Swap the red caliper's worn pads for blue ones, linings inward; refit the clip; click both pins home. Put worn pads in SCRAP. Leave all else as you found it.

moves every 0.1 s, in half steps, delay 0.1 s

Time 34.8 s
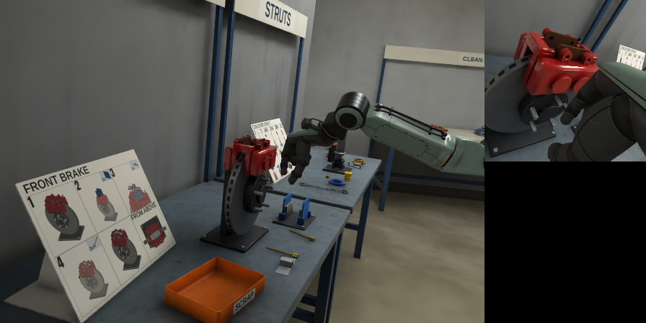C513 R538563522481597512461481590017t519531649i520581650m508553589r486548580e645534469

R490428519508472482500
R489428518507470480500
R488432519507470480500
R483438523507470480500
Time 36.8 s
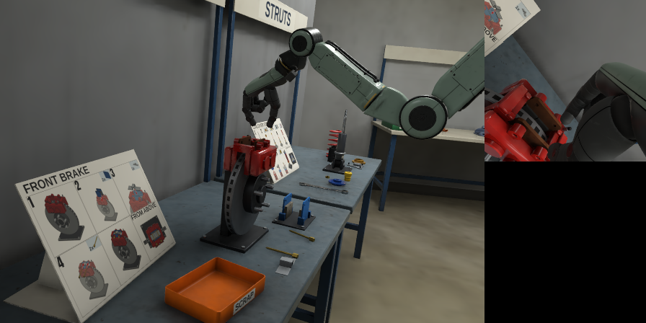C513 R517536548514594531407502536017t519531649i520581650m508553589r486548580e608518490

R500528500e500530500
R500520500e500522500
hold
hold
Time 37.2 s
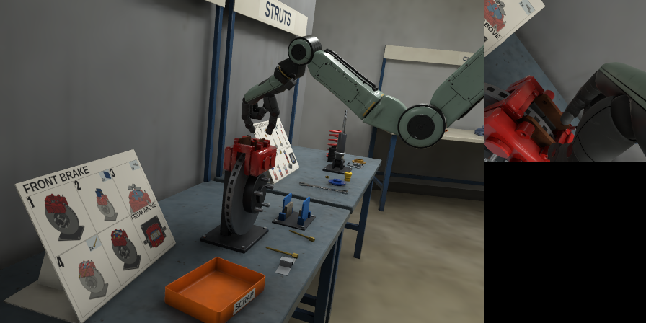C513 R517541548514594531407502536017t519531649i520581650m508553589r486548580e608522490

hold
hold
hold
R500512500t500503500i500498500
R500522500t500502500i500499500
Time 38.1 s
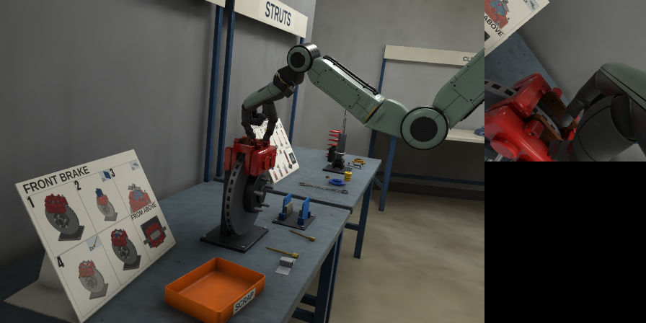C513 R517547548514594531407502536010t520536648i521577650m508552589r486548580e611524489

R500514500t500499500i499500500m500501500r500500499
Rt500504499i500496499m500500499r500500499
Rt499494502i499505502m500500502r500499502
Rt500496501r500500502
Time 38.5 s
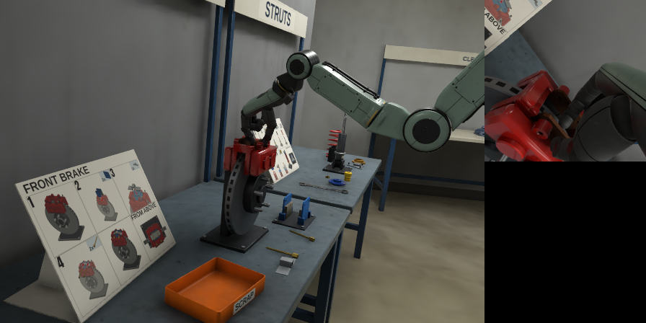C513 R517550548514594531407502536004t520540647i521573649m508552588r487549578e611524489

Rt500497501
Rt500504500i500497500
Rt500505500i501494500
Rt500505500i501494500
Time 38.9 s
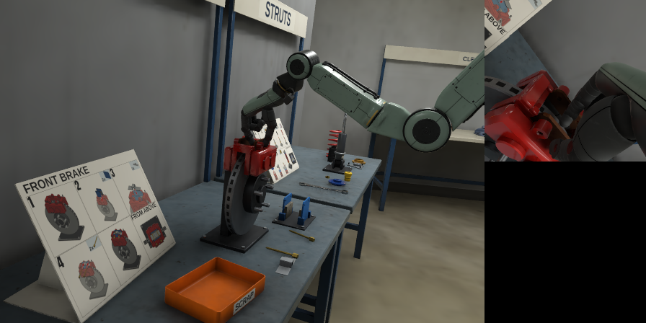C513 R517549548514594531407502536007t519538649i521575650m508552589r487549580e611524489

Rt500504500i501494500
Rt500504500i501494500
Rt500504500i501494500
Rt500504500i501494500
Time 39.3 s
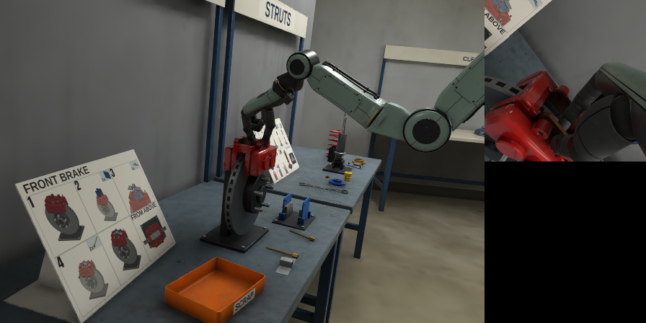C513 R517549548514594531407502536000t520543649i522567651m508552590r487549580e611524489

Rt499500500
Rt501505498i501493497m500500499r500500499
Rt501512496i502487495m500500496r500500496
R500498500t502518494i502485493
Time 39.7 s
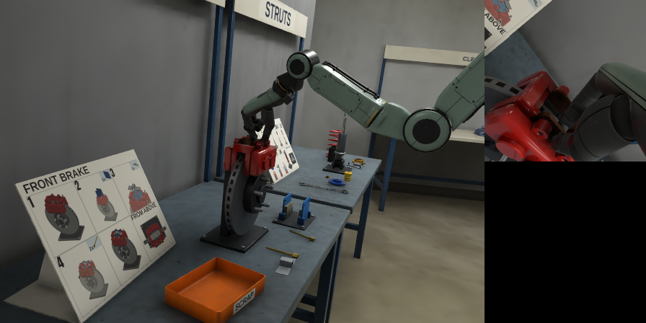C513 R517550548514594531407502536000t520544649i523564651m508552589r487549579e611524489

R500490500m500500496r500500496
R500478500i503484494m500500496r500500497
R500464500m500500496r500500497
R502448499m500500496r500500497
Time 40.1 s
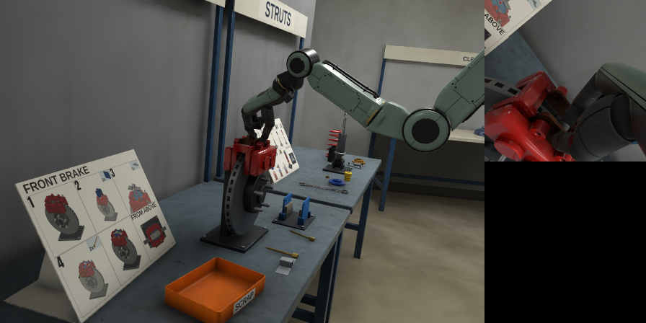C513 R517547548514594531407501536000t520546648i523564650m508552583r487549574e610523490

R500434500m500500496r500501497
R499432498
R501436497m500500497r500501497
R502448499
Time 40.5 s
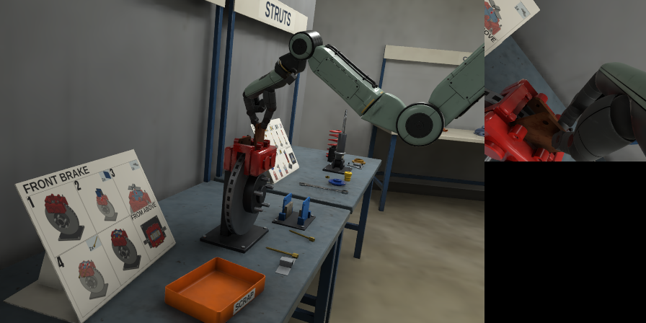C513 R517534548513594532407501536000t520546648i524564651m508552579r487550571e606520492

R500462500m500501498r500501498
R500478500
Rm500501499r500502499
hold
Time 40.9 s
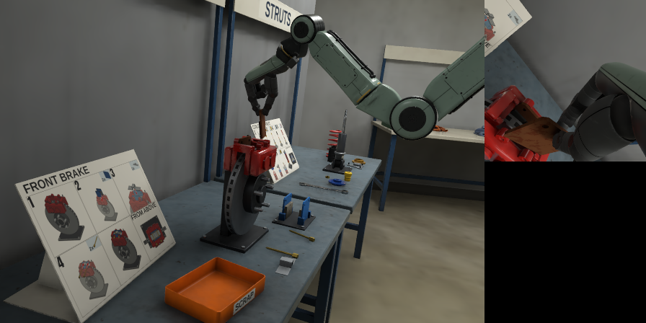C513 R517527548514594531407501536000t519546648i524564650m508553576r487551568e604518493

hold
R499484489499500503500
R497472474
R492482445500502509500
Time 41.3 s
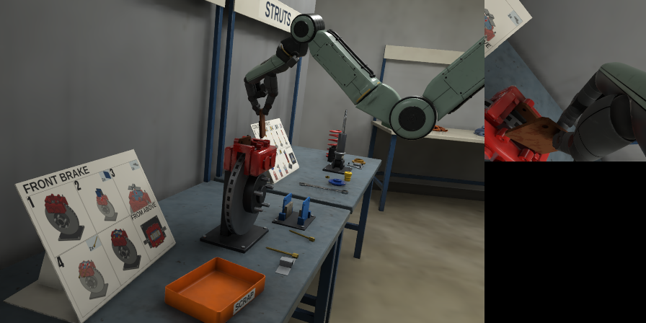C513 R516525546512594531407500536000t519546648i524564650m508554576r487552568e603518492

R487504417499502514500t504516495
R484516403498500517500
R482520400498500517500
R482528404498502517500
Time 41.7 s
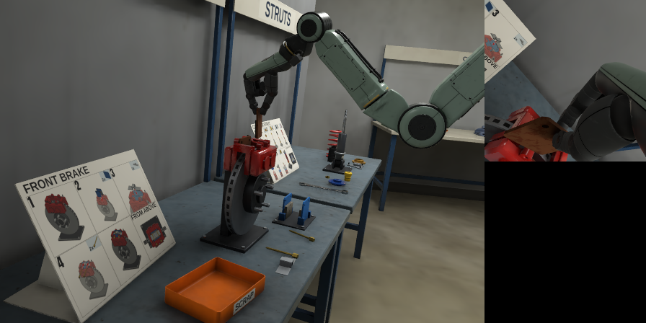C513 R513526528502595530407490537000t519546648i524564651m508554576r487552568e608524481

R482538409499502519500
R485548414499502519500
R486558418499500519500
R487568425499500519500
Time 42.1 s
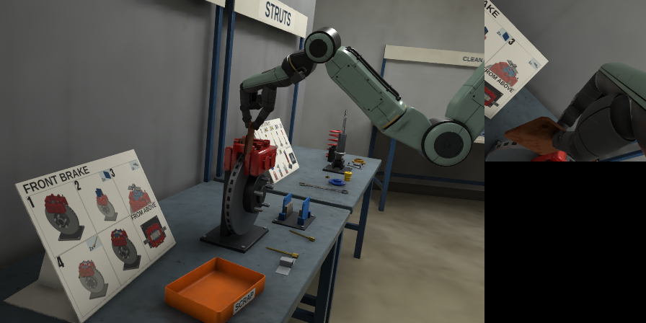C513 R509536508490595530410478538000t519546648i524564651m508554576r487552568e619531471

R488574431499500519500
R489580437499502519500
R490582441499502519500t505515494
R490582441499500519500
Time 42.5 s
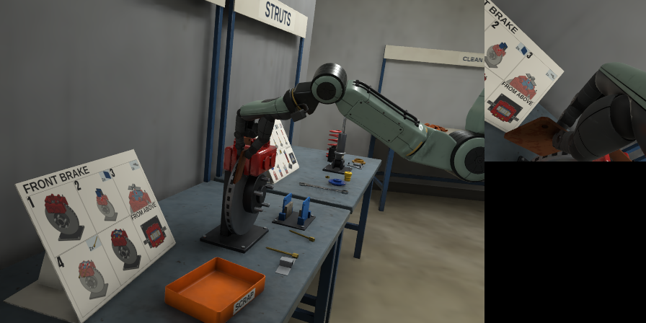C513 R506553493477593530415466539000t519546648i524564651m508554576r487552568e630535466

R489582440499500519500
R489582440498500517500
R490584441498500517500
R491580443499500519500
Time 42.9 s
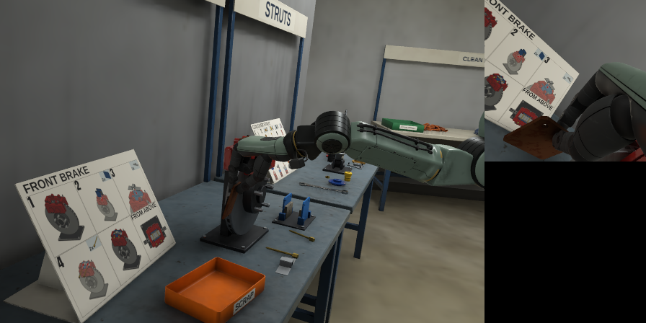C513 R502571480466589529420456540000t519546648i524564651m508554576r487552568e635537463

R492576445498500517500
R490572450498500517500
R490572455499502514500
R490570462498502513500
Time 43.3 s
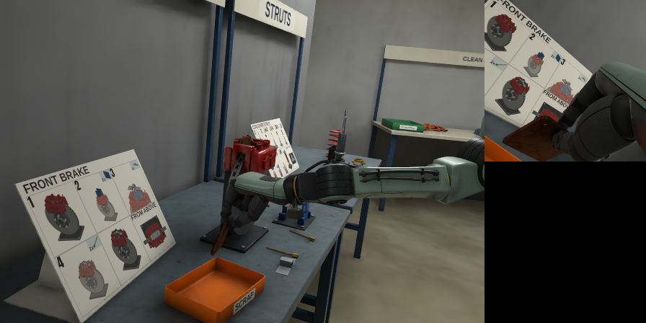C513 R500588468455584529426446540000t519546648i524564651m508554576r487552568e632536459

R491566475498500508500
R491560489
R492554498499500503500t506515495
R494548501
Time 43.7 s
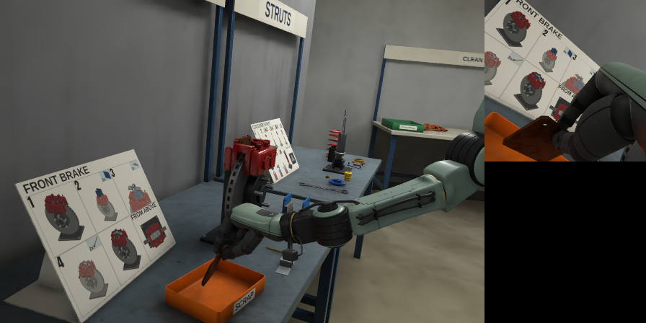C513 R498603464451582529429443541000t519546648i524564651m508554576r487552568e622532456

R498546501
R505536497
R514526497
R514518497
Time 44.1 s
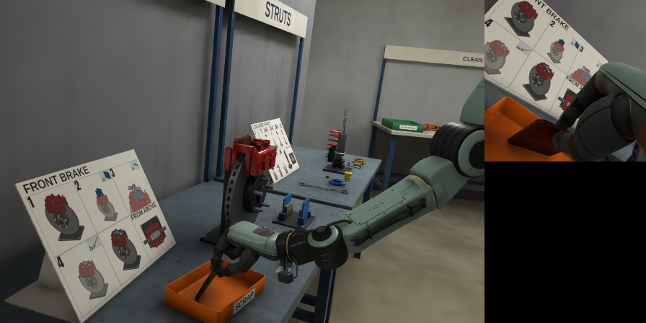C513 R498611463450581529430442541000t520546648i524564650m508554576r487552568e615529454

R507510500499500498500
hold
hold
Ri501486494
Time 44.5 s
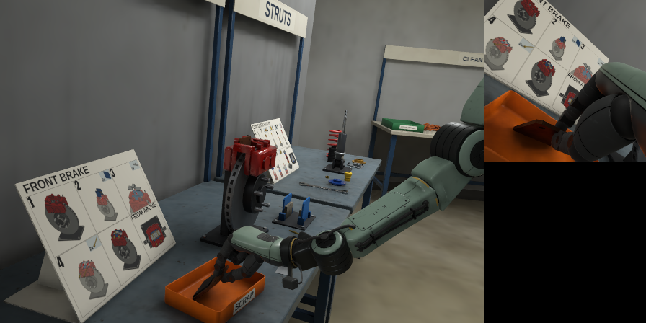C513 R499613463450582529429442541000t520545648i524563650m508554576r487552568e615529454

Rt503508498i500493498
Rt500501500i501500500
Rt501500500i501501500
Rt500500499
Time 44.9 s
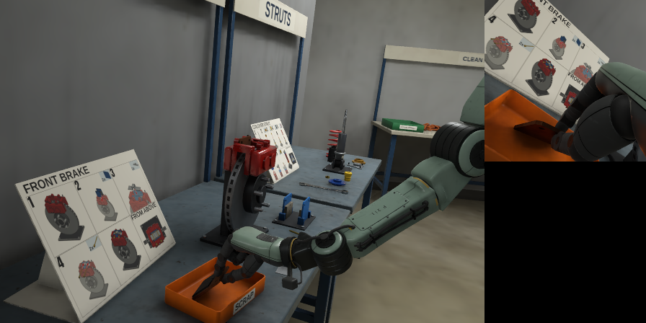C513 R499613463450582529429442541000t520543649i524564651m508554576r487552568e615529454

Ri500501500
Rt501500499i500502500
Rt500496500i499506500m500500501r500499501
Rt500491500i498510500m500499506r500498505
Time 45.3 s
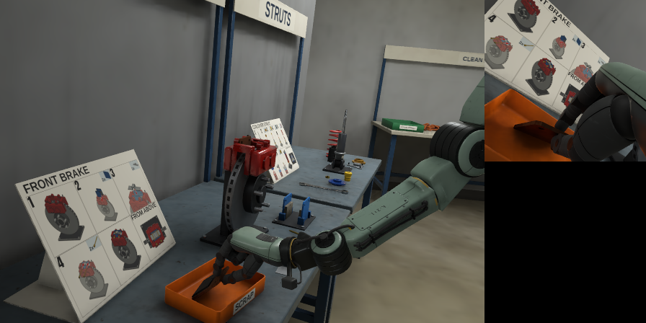C513 R499613463450582529429443541001t520540649i524567650m508554576r487552568e615529454

Rt500489500i497510500m500498509r500499506
Rt500492500i498507500m500497506r500499506
Rm500498505r500499506
Rt500499499m500500503r500498505
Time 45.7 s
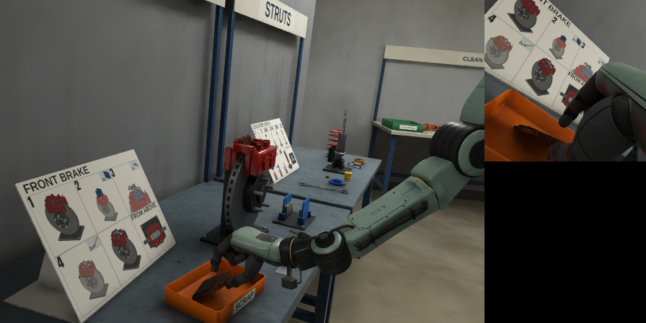C513 R499613463450582529429443541017t519528649i521577650m508551585r487550576e615529454

R509496495t501501499m500500503r500499504
R521488488t501503500m500501502
R528474484m500501502
R526462485501500497500t500504500
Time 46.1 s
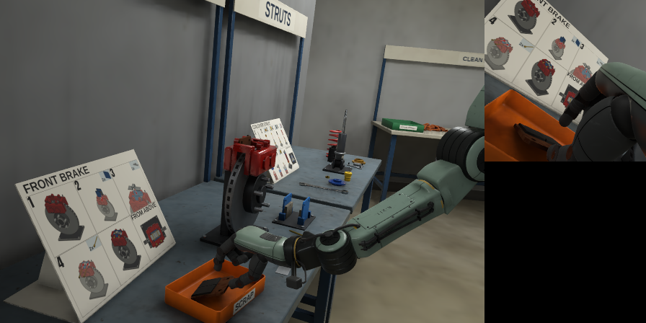C513 R503610461450582529429443541016t520530649i521578650m508551588r487549580e623532455

R525456488500500493500t500504500m500501502
R521450497500500491500t500504500m500501501
R519442505500498491500
R516436516501498490500
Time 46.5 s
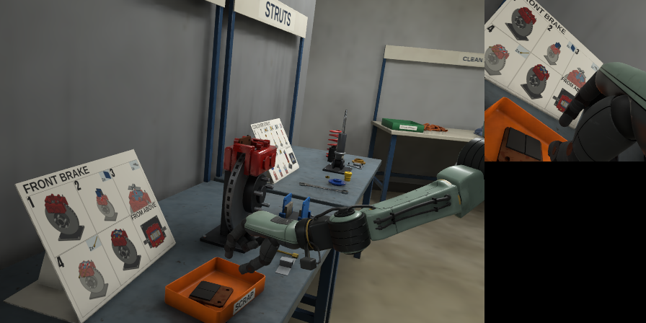C513 R508599460456585528426447541012t520534649i521578650m508552590r487549580e636537458

R515428538502500487500
R511424556501500486500t499500500
R509422564500498484500
R509420568503498485500
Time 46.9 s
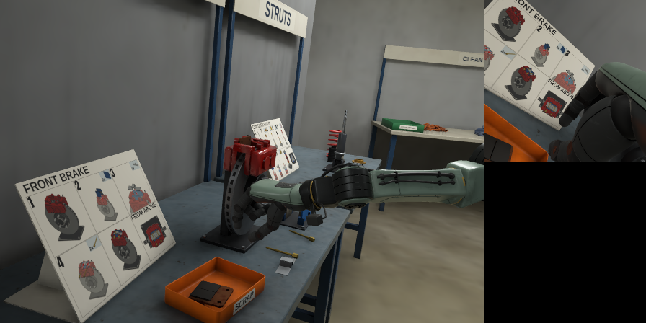C513 R511583471465589528420456540012t519535649i521578650m508553590r487549580e642538462

R509422568503500485500
R508422567503500485500
R508420567503500485500
R509422568500500484500
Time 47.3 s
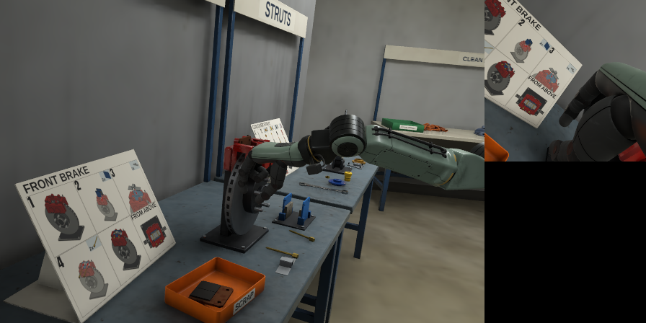C513 R513565486475592529415464539012t519535649i521578650m508553590r487549580e640538465

R507422569500498484500
R507422569502498483500
R507424569503500485500
R505428573503500485500
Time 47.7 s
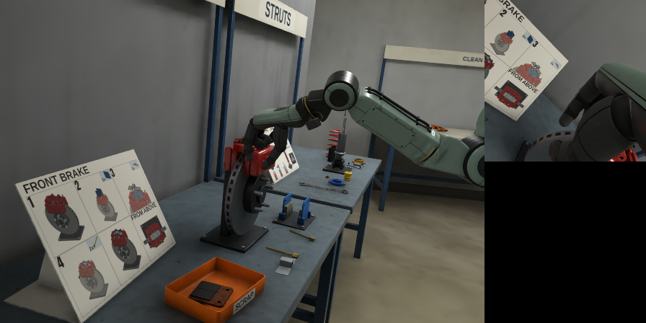C513 R515548501485594529411474538012t519535649i521578650m508553590r487549580e631536469

R499438579502500483500
R494450586502500483500
R487464590502500483500
R484478592500500484500
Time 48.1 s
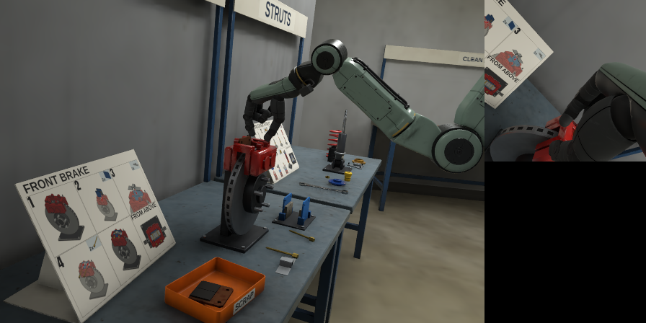C513 R514537520497595530408485537012t519535649i521578650m508553590r487549580e617530477

R481490592501500486500
R478496591501500486500
R477500589501500486500
R478506586500500488500
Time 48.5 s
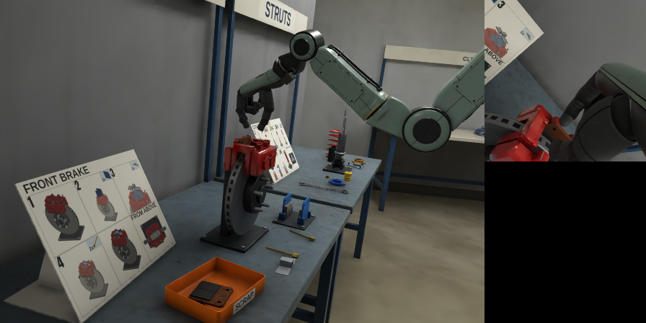C513 R510536540509595530407497537012t519535649i521578650m508553590r487549580e606521488

R481522571502498492500
R484534553501498495500
R491540528501500497500
R496540509
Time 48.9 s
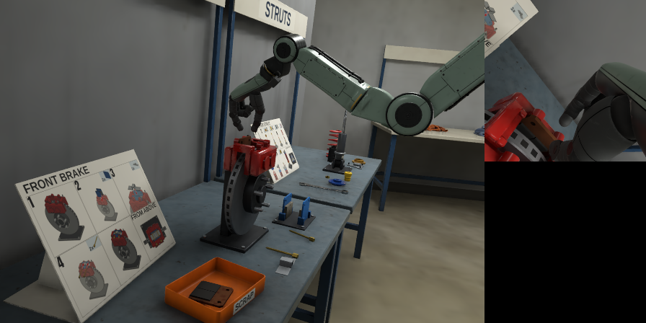C513 R507542552514594530407503536012t519535649i521578650m508553590r487549580e601516494

R500540500
R502534499
R502520499
hold
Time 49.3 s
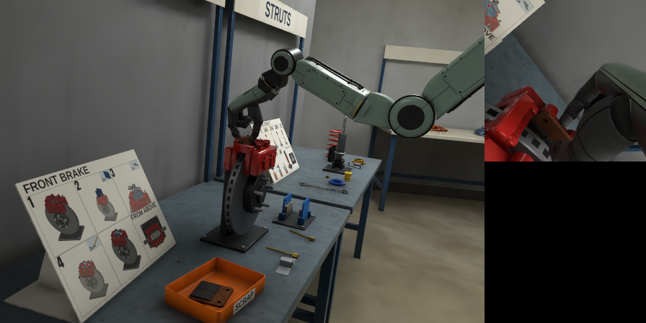C513 R507549552514594531407502536012t519535649i521578650m508553590r487549580e603518493

hold
Ri499499500
Rt500503500i500496500
Rt500504500i500494500
Rt500504500i501494500
Rt500504500i501494500
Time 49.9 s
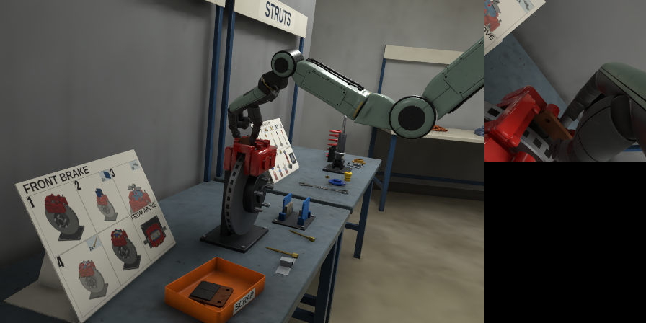C513 R507549552514594531407502536006t519538649i521573650m508553590r487549580e603518493

Rt500504500i501494500
Rt500504500i501494500
Rt500504500i501494500
Rt500504500
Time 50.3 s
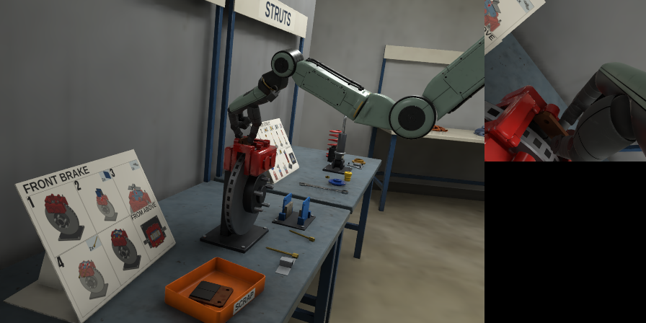C513 R507549552514594531407502536000t520542649i522566651m508553590r487549580e603518493

Rt499500500
Rt500506498i501492497m500500499r500500499
Rt501512496i502486495m500499496r500500496
Rt502517494i503483493
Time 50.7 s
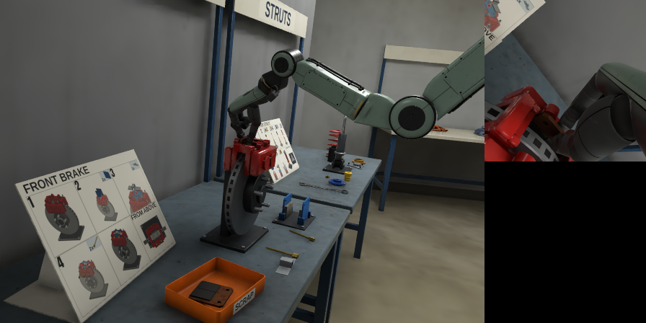C513 R507549552514594531407502536000t519543649i522563651m508553589r487549579e603518493

Rm500500496r500500496
Rm500500496r500500497
R500496500i502483494m500500496r500500497
R500494500m500500496r500500497
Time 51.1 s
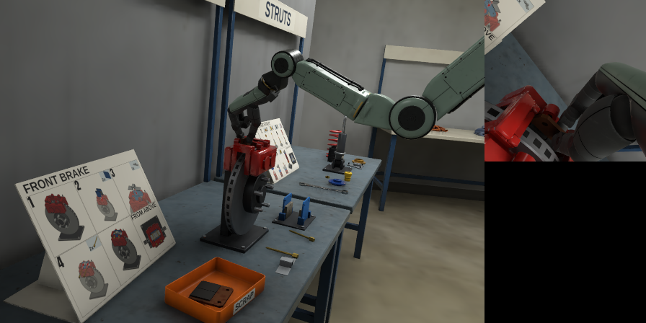C513 R507549552514594531407502536000t520545648i524563650m508552583r487549574e603518493

R500484500m500500496r500501497
R502470499
R502454499t501516494m500500497r500501497
R502438499
